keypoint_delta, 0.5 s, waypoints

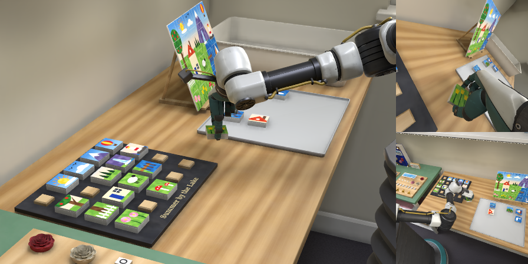R 63 619 1367, 0 100 0, -9 0 100, 29, tips 15 17 124, 15 77 125, 7 45 64, -10 43 57, -22 42 52. Base. Camera 686, 1 42 91, 100 -3 0

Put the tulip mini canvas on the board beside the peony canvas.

R420501372515499521483499479t500510499i501490499m500500498r500500499l500500500 B500500500
